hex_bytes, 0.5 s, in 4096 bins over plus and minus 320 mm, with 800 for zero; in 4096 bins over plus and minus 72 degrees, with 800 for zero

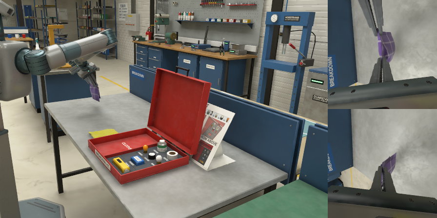R -496 498 2089, 25 83 51, -67 52 -52, 6. L -559 497 2170, 57 81 8, -67 53 -52, 4. Base. Camera 1513, 1 31 95, 100 -2 0

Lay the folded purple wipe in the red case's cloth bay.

7FC8037FC800800800F5F7FD8027FD800800800F8175F70F7F7
